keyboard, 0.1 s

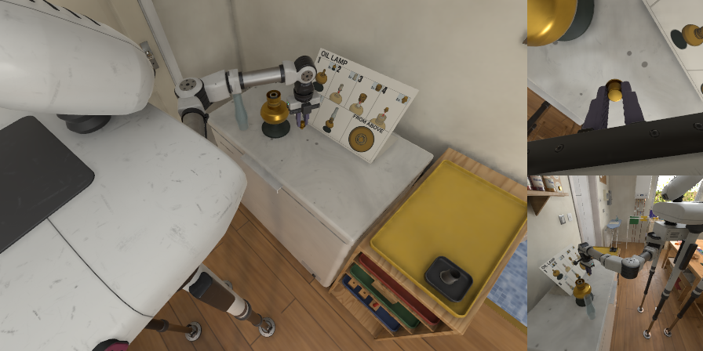R 87 686 724, 0 100 0, 97 0 25, 19. Base. Camera 818, -8 82 57, 100 9 0

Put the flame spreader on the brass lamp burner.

> a5 r22 w6 x5
